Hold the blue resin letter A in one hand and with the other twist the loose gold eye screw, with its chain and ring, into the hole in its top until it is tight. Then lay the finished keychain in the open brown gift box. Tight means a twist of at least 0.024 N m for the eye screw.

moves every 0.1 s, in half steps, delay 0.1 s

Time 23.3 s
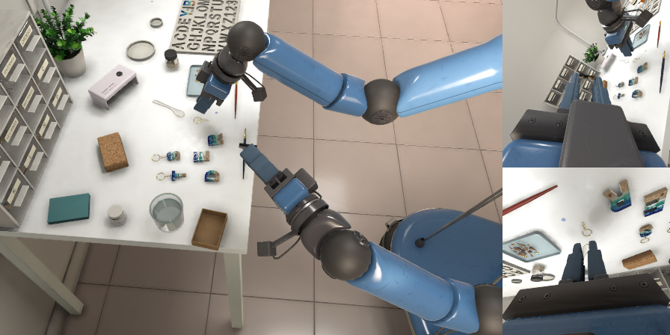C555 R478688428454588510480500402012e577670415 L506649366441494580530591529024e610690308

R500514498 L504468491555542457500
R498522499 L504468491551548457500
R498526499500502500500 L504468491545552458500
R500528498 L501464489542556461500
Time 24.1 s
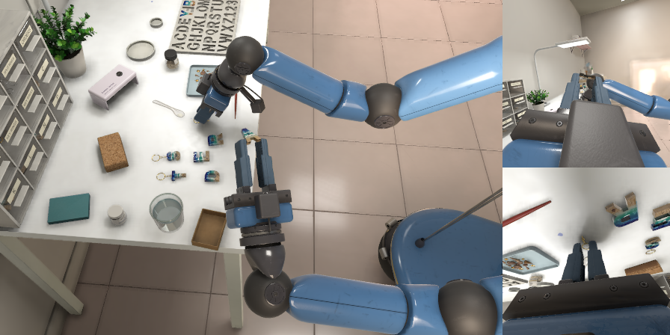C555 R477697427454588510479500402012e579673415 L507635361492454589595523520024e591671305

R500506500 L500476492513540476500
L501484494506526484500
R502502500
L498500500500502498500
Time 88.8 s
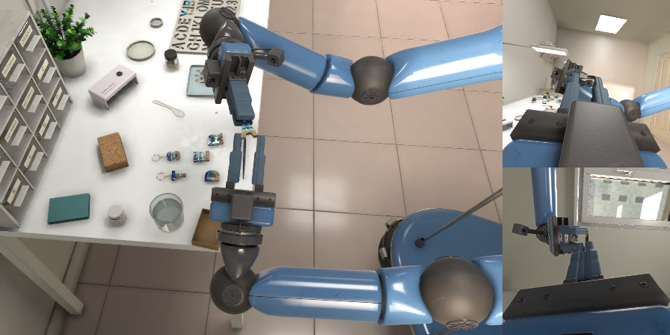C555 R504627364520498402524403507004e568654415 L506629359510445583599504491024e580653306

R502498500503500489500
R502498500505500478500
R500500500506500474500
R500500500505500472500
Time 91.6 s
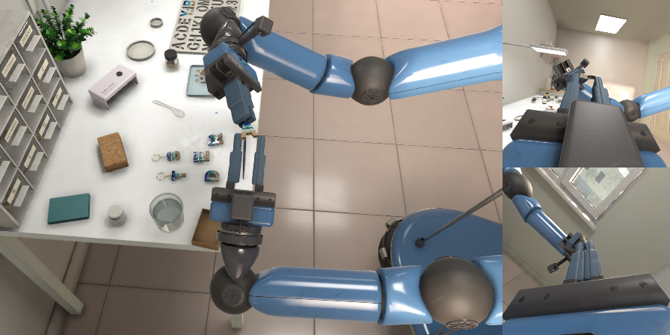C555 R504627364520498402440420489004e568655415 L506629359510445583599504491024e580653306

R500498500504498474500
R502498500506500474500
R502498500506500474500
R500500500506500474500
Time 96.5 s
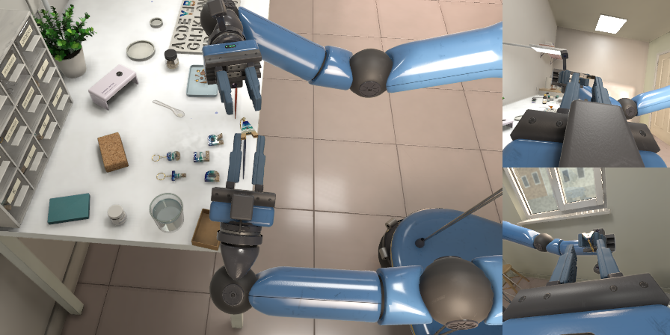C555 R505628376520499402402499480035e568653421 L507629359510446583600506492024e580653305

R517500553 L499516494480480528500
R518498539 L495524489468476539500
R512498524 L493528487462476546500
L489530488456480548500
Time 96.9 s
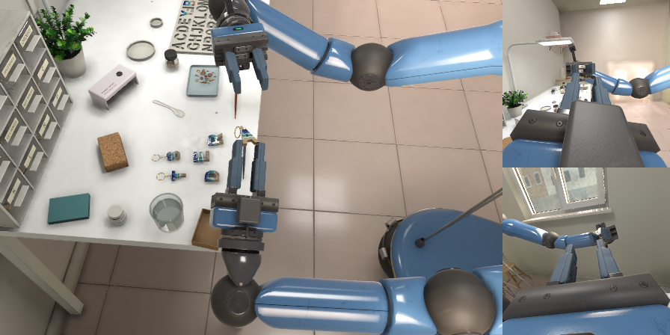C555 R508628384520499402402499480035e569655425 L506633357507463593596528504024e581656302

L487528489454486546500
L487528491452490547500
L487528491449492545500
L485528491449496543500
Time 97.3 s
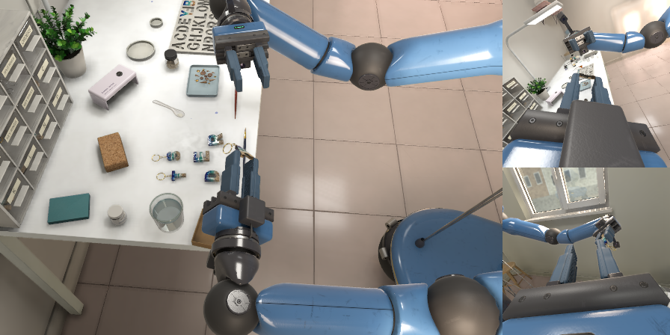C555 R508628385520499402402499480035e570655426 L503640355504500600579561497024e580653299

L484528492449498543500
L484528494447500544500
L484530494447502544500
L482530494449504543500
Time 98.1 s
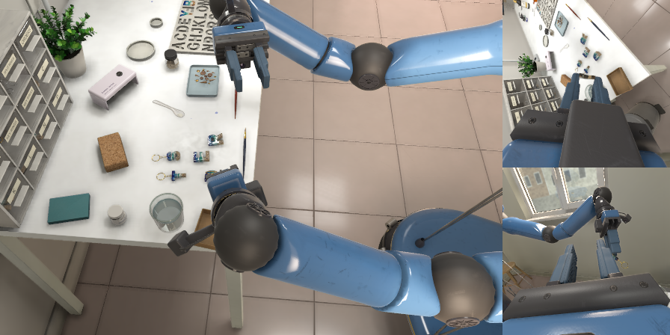C555 R508628385520499402402499480035e570655426 L496653352482568571528572437024e578647305

L485534498449506545500
L487538497449504543500
L485538498449504543500
L485540499449502543500
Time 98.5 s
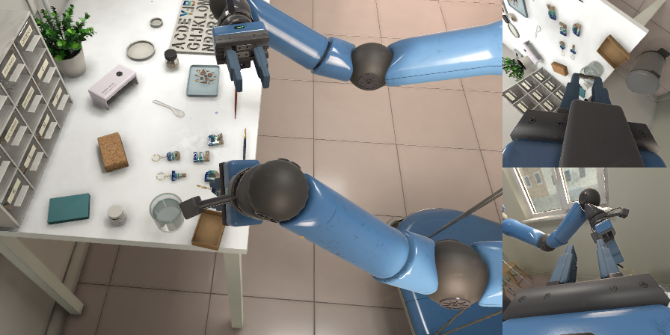C555 R508628385520499402402499480035e570655426 L492662351456581539501544410024e584658316

L488542501447500544500
L490546500447500544500
L492548500448498542500
L492552500449496537500
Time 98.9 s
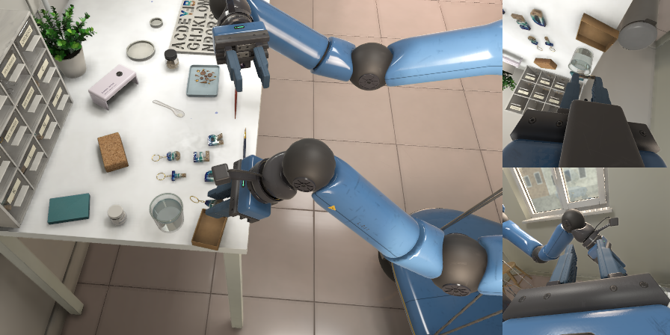C555 R508628385520499402402499480035e570655426 L489671351433574512493509401024e592668323

L494550501462496528500
L496546501483498514500
L496536499
L498524499500500500500
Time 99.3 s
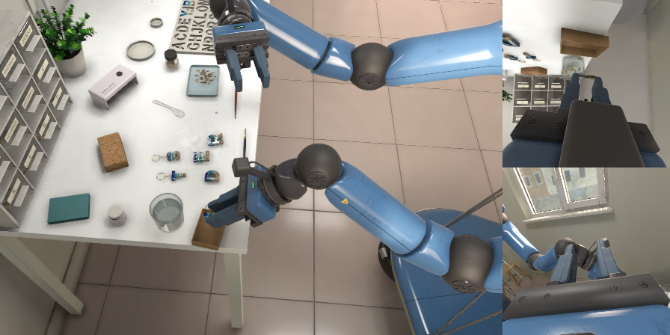C555 R508628385520499402402499480035e570655426 L488681352422562495495486401024e601678327

L500514498
hold
hold
hold
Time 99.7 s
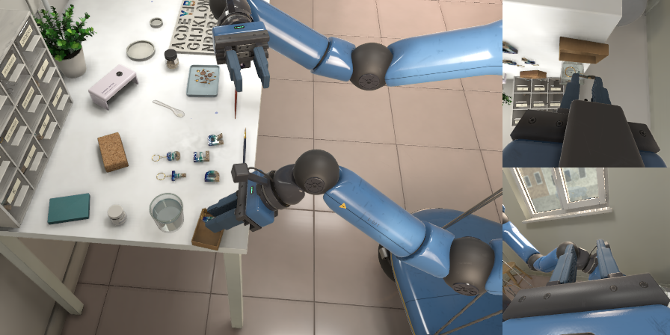C555 R508628385520499402402499480035e570655426 L488684351422562495495486401024e602679326

hold
hold
hold
hold
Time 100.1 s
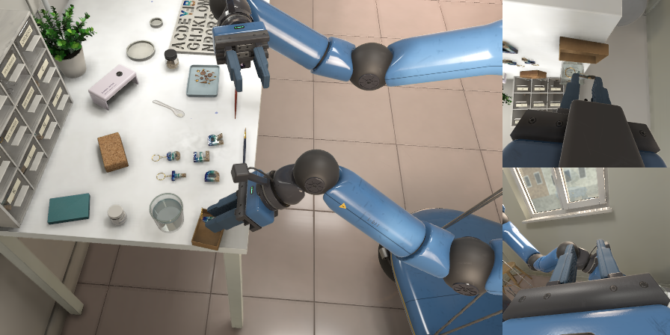C555 R508628385520499402402499480035e570655426 L488684351422562495495486401024e602679326

hold
hold
hold
hold
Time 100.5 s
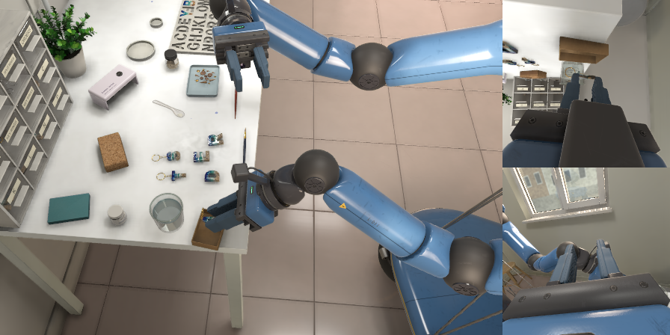C555 R508628385520499402402499480035e570655426 L488684351422562495495486401024e602679326

hold
hold
L500506500500500500508
L500516502
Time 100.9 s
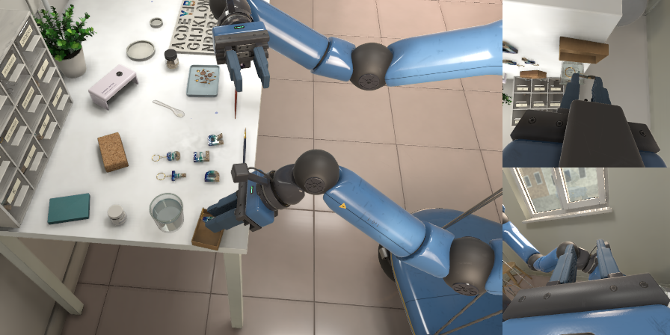C555 R508628385520499402402499480035e570655426 L488685351422562495495486401024e602679326

L500526502500502500500
L498530500502502500500
L498526500503500495500
L498522500503500489500
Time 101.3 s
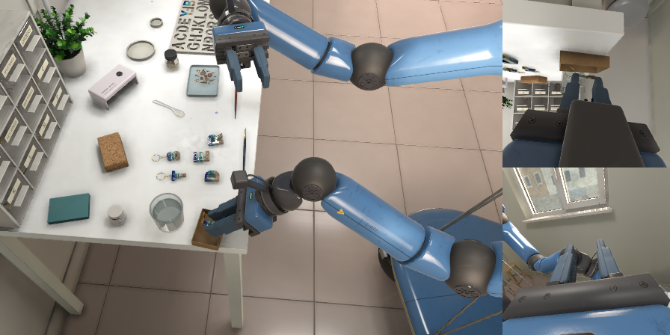C555 R508628385520499402402499480035e570655426 L488691352423563496494487401024e603680325

L498514500504500483500
L496510499505498478500
L496510499506498476500
L498510500506498474500
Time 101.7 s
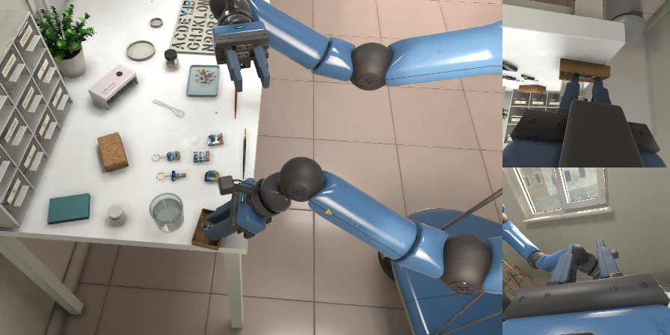C555 R508628385520499402402499480035e570655426 L487694352433575498493492401025e597674326

L498510500506498474500
L496510501505498478500
L498510500503500481500
L498508500502500485508
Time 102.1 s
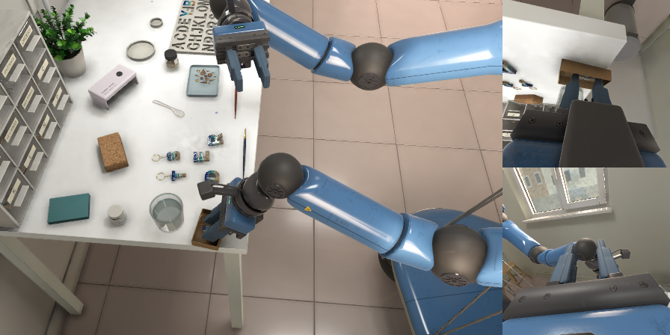C555 R508628385520499402402499480035e570655426 L486696352446584500494496400025e592667326

hold
L500502500501500498500
hold
hold
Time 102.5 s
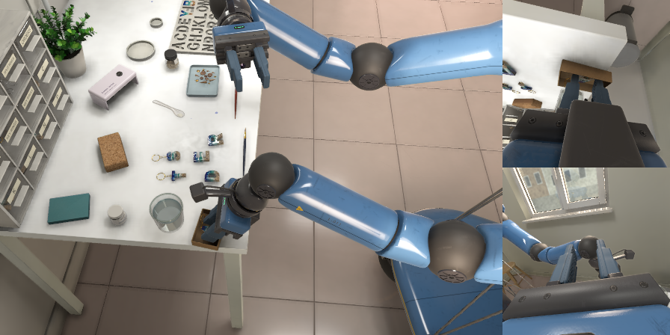C555 R508628385520499402402499480035e570655426 L486696352450587501493498400025e589663326

hold
hold
L500500500500500500510
L500500500500500500506
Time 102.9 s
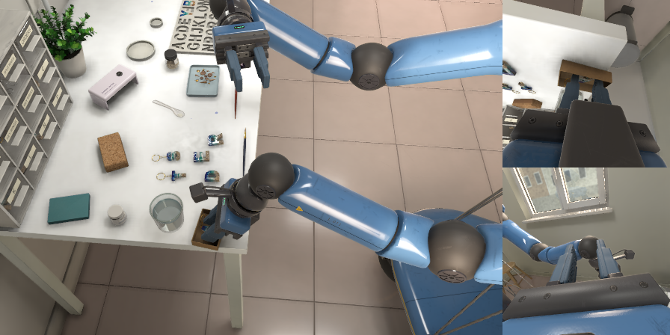C555 R508628385520499402402499480035e570655426 L486696352450587501493498400032e589663326

hold
hold
hold
hold
L500496500
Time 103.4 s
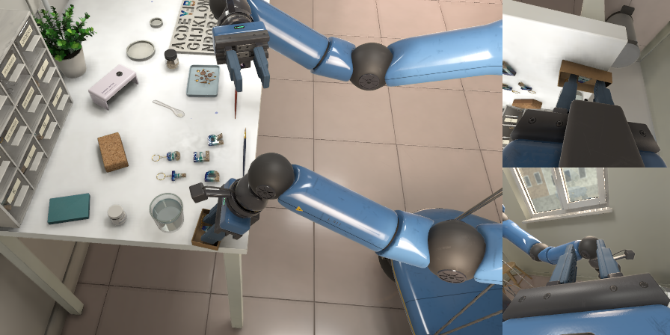C555 R508628385520499402402499480035e570655426 L486696352450587501493498400031e589663326

L500490500
L502482500
L502474500
L504462499499498504500
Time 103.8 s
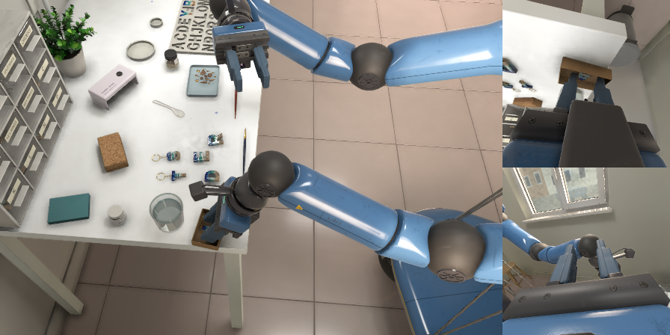C555 R508628385520499402402499480035e570655426 L486695352450587501493498400031e589662326

L508448498501496512500
L512442499503494520500
L520440499502494526500
L529442501501492531500
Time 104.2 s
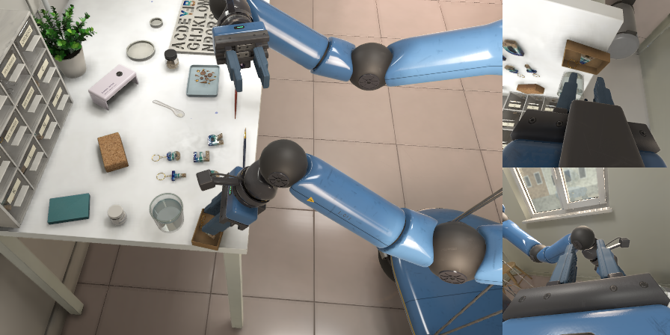C555 R508628385520499402402499480035e570655426 L487684352443582501496498400031e591665326

L539444499501492531500
L543454498502494526500
L539466499502494518500
L526480498500496510500
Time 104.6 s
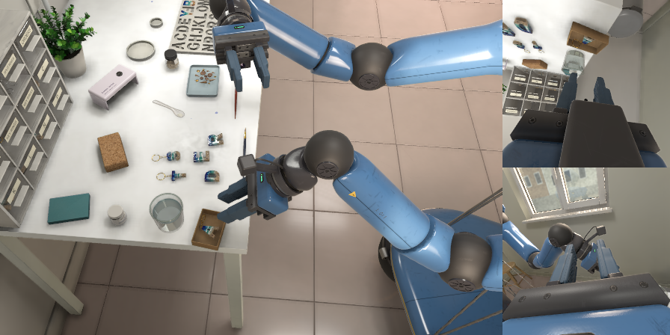C555 R508628385520499402402499480035e570655426 L495672351426568499501500400031e600677327

L512492499
hold
hold
hold
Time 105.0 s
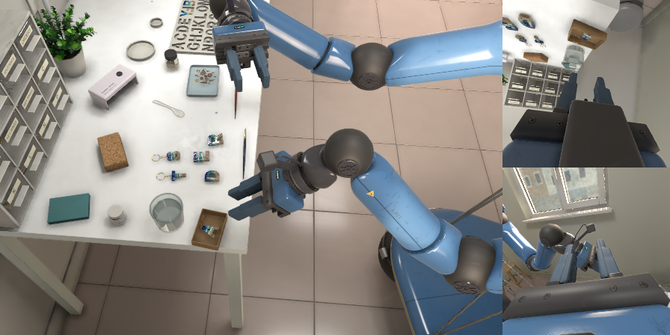C555 R508628385520499402402499480035e570655426 L499670351423564498503500400031e603679327

hold
hold
hold
hold
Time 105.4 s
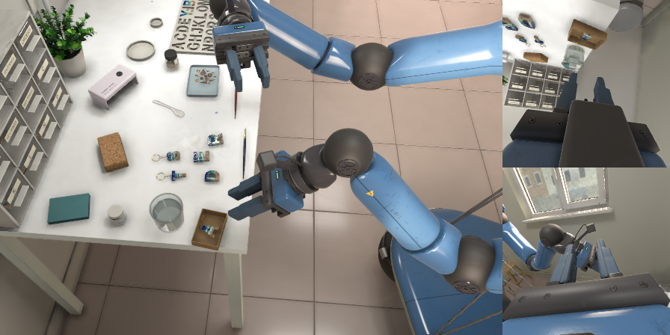C555 R508628385520499402402499480035e570655426 L499670351423564498503500400031e603679327

hold
hold
hold
hold
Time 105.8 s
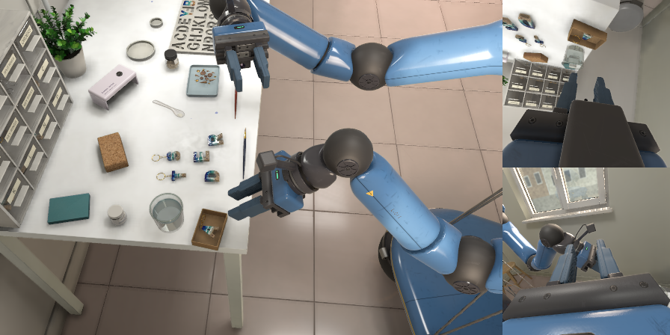C555 R508628385520499402402499480035e570655426 L499670351423564498503500400031e603679327

done
